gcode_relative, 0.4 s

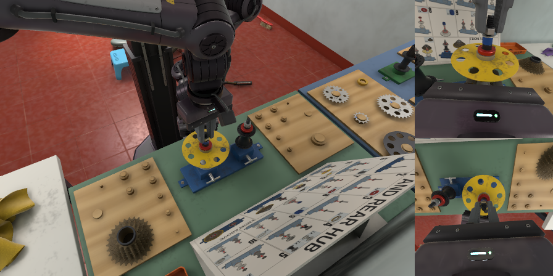R 426 -40 187, 0 0 -100, 6 -100 0, 16. L 423 -39 99, 94 -25 -21, -26 -97 0, 24. Base. Camera 746 -216 653, -53 30 -80, 49 87 0

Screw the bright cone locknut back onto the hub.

T1 G91 G1 X0.3 Y0.3 Z0.0 A0.0 B0.0 C-0.4 S27.1
T2 G91 G1 X0.0 Y0.0 Z0.0 A0.0 B0.0 C0.0 S0.2
